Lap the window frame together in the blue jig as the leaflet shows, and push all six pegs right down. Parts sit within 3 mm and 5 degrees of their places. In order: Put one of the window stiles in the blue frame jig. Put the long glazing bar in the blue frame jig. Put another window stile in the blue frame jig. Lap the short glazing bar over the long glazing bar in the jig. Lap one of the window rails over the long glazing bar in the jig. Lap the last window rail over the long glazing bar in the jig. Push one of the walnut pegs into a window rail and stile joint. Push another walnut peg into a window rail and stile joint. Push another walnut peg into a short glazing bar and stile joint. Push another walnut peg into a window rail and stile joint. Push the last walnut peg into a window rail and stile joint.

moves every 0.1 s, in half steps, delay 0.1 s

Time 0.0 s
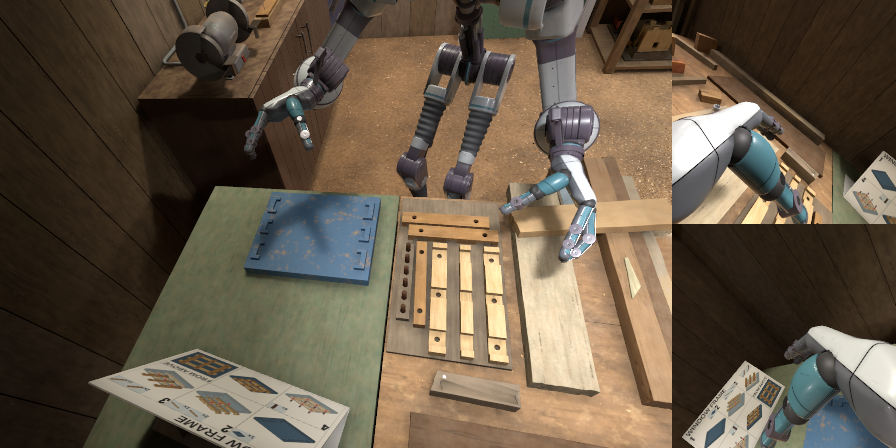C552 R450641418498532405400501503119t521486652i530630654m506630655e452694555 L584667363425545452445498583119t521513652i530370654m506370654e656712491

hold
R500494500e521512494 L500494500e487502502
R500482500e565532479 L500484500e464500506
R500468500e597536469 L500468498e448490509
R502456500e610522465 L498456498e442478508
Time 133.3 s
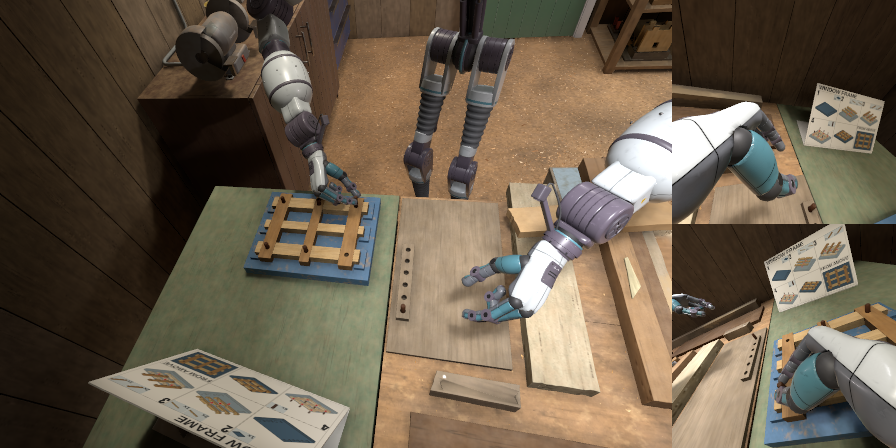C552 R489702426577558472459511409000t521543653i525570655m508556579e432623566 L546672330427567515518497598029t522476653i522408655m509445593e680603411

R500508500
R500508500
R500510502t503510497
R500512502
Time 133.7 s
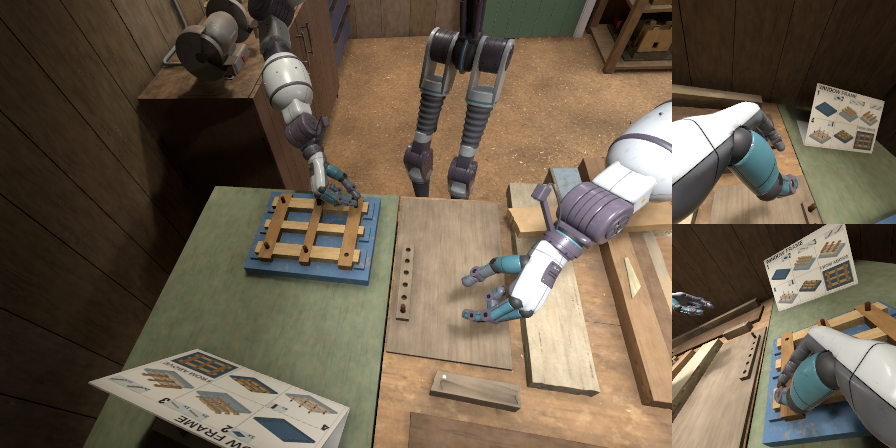C552 R489703426577558472459511409000t521543653i525570655m508556579e433624566 L546672330427567515518497598029t522476653i522408655m509445593e680603411

R498512500
R498512500
R500512500
R502512500
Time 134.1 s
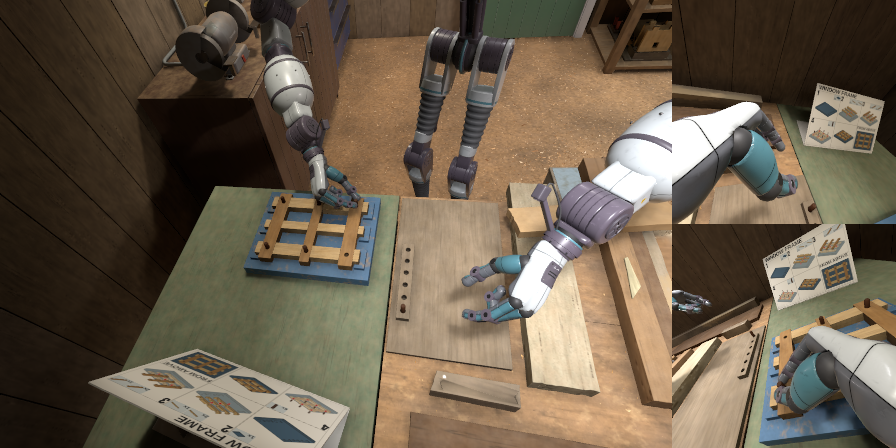C552 R488706426577558472459511409000t522543653i525570655m508556579e434626567 L546672330427567515518497598029t522476653i522408655m509445593e680603411

R502512500
R500510500
hold
hold
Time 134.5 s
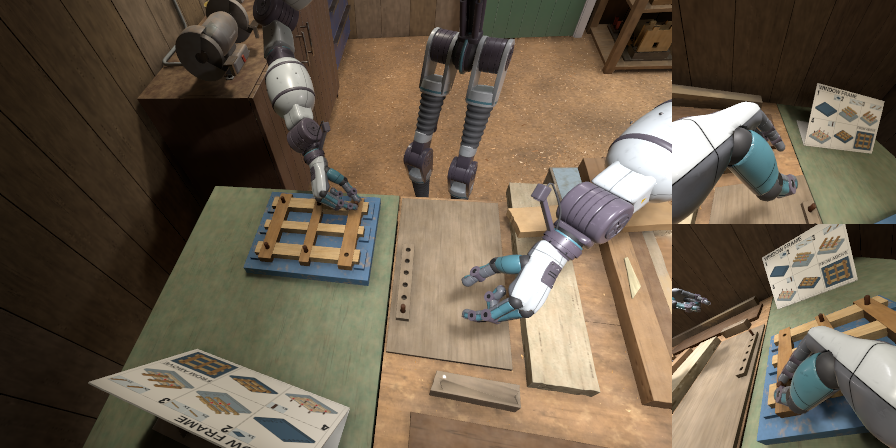C552 R488708426577557472459511409000t523543653i525570655m508556579e435628567 L546672330427567515518497598029t522476653i522408655m509445593e680603411

hold
Rt500505499i500495499
R500502500t499500500i500499500
Rt500499500i500501500
hold
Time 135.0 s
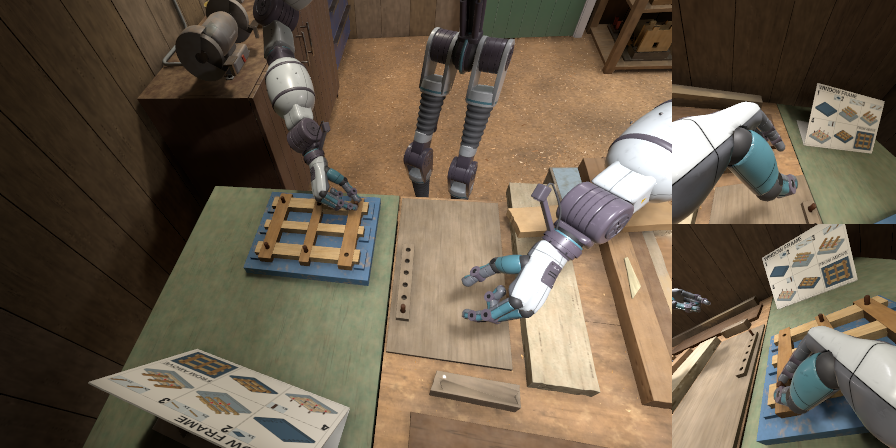C552 R488708426577557472459511409000t523542653i525571655m508556579e435628567 L546672330427567515518497598029t522476653i522408655m509445593e680603411

Rt500499500i500501500
R500500500i500502500
Rt500495500i499506500m500500501
Rt500492499i498511499m500501504
